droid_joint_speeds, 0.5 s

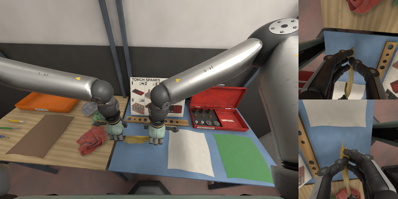R joints 116 13 -116 126 -59 12 25, 358 -33 150, -6 0 -100, -100 8 6, 0, tips 0 -8 144, 23 -3 144, 0 9 147, -23 1 145. L joints 113 36 -116 133 -69 8 -1, 375 159 150, -5 1 -100, 100 -8 -5, 0, tips 0 10 145, 23 4 144, 0 -8 148, -23 0 145. Torso joints 792. Base. Head 0 45. Camera 136 1 671, 70 0 -71, 0 -100 0

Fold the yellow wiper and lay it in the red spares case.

[0.04, 0.03, 0.08, 0.09, -0.02, 0.09, 0.07, 1.00, 0.000, 0.000, 0.000, 0.000, 0.000, 0.000, 0.000, 0.000, 0.000, 0.000, 0.000, 0.000, 0.05, 0.03, 0.07, 0.11, -0.02, 0.11, 0.11, 1.00, 0.000, 0.000, 0.000, 0.000, 0.000, 0.000, 0.000, 0.000, 0.000, 0.000, 0.000, 0.000, 0.000, 0.000, 0.000, 0.000, 0.00, 0.00]
